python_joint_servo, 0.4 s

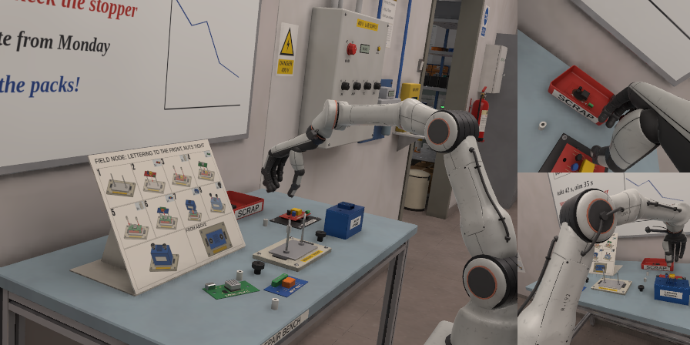R joints 24 25 73 6 55 -48, 747 -226 92, 3 0 -100, 100 0 3, 49, tips 18 32 176, 30 103 178, 6 102 178, -18 103 173, -39 106 155. Torso joints 358. Base. Camera -67 1358 513, 48 -85 -21, -85 -51 10
arm.servo_j([0.427, 0.440, 1.278, 0.107, 0.964, -0.846])
arm.gripper.move(0.049)
arm.move_thumb(0.018, 0.032, 0.176)
arm.move_index(0.030, 0.103, 0.178)
arm.move_middle(0.006, 0.102, 0.178)
arm.move_ring(-0.018, 0.103, 0.173)
arm.move_little(-0.039, 0.106, 0.155)
torso.move(0.358)
base.move(0.000, 0.000, 0.000)

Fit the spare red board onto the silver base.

arm.servo_j([0.505, 0.359, 1.403, 0.138, 0.974, -0.951])
arm.move_thumb(0.018, 0.031, 0.176)
arm.move_index(0.030, 0.102, 0.178)
arm.move_middle(0.006, 0.103, 0.177)
